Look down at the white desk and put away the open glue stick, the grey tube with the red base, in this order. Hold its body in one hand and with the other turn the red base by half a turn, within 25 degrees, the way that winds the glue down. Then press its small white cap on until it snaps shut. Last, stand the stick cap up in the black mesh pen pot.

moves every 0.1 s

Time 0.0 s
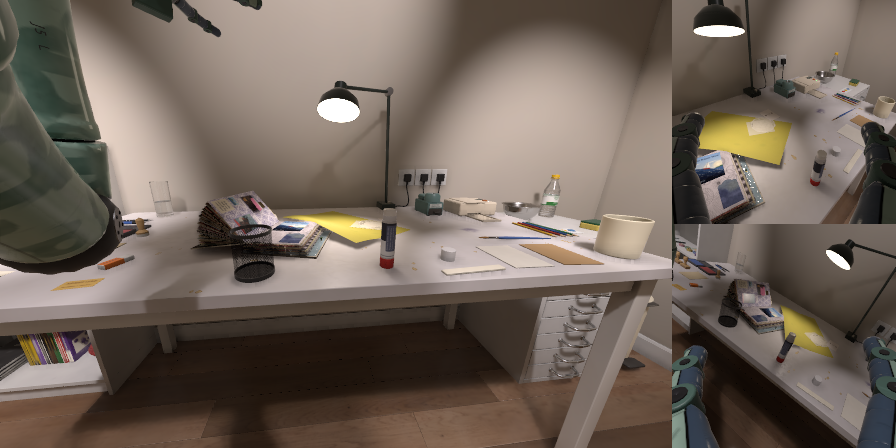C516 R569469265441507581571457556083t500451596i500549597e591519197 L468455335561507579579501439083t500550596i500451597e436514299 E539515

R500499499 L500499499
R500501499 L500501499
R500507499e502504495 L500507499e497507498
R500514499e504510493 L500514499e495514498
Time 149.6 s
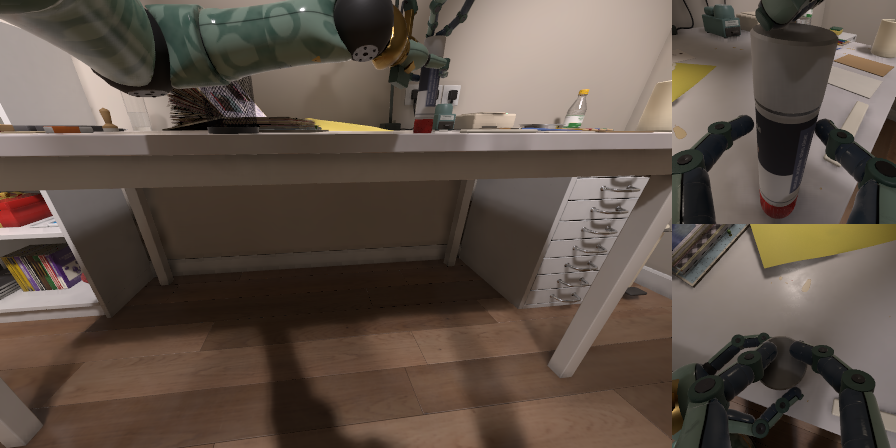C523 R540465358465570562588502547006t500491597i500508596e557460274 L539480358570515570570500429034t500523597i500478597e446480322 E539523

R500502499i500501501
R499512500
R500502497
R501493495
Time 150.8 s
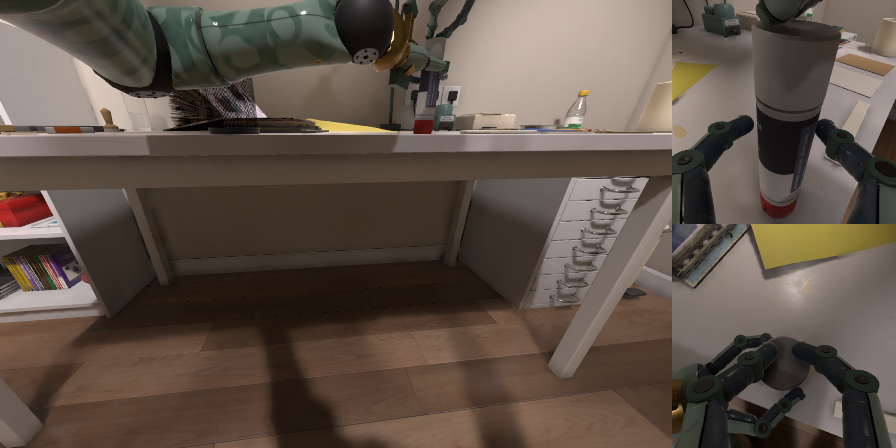C523 R540465359465569563588502547007t500491596i500509596e557461274 L539480358570515570570500429034t500523597i500478597e447480322 E539523

R501493496
R500501498
R499511499
R500502497
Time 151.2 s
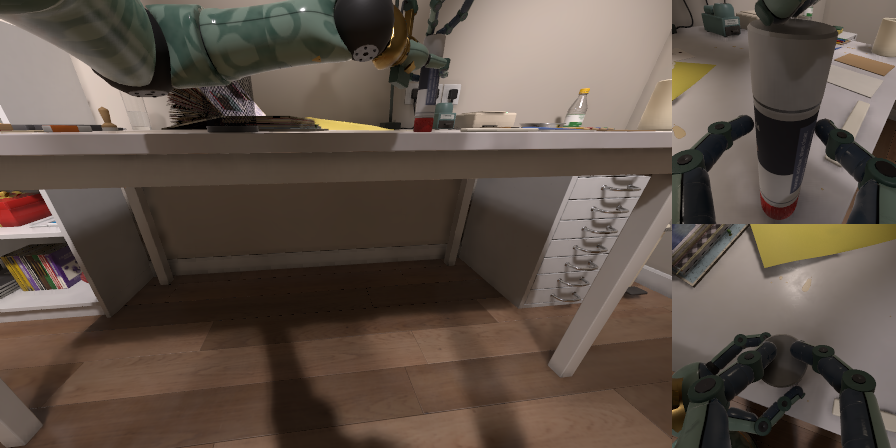C524 R540465359465570563588502547007t500491597i500509596e557461274 L539479358570515570570500429034t500523597i500478597e446480322 E539523

R501493496
R500502499
R499512500
R500502497
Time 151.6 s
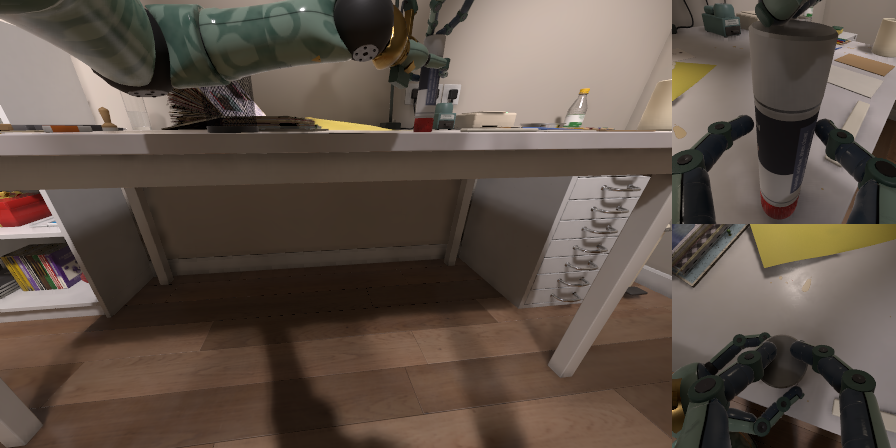C524 R540465359465570563588502547007t500491596i500508596e557461274 L539479358570515570570500429034t500523597i500478597e446480322 E539523

R501493495
R500501499
R499512500
R500502497
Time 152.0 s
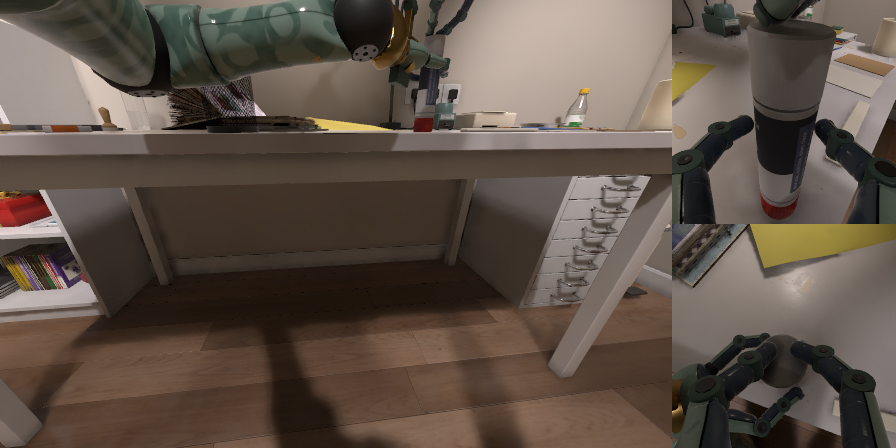C524 R540465359465570563588502547007t500491596i500509596e557461274 L539479358570515570570500429034t500523597i500478597e446480322 E539523

R501493495
R500502499
R499514500
R500515500
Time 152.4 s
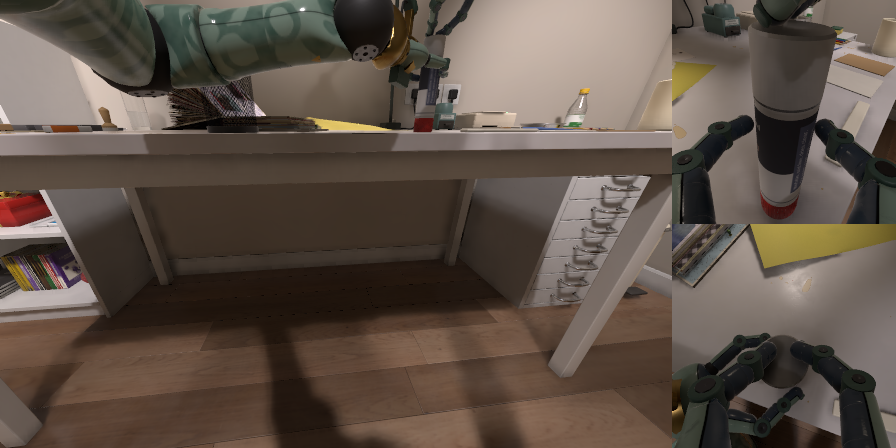C524 R540465359465570563588502547007t500491596i500509596e557461274 L539479358570515570570500429034t500523597i500478597e446480322 E539523

hold
hold
hold
R501501498
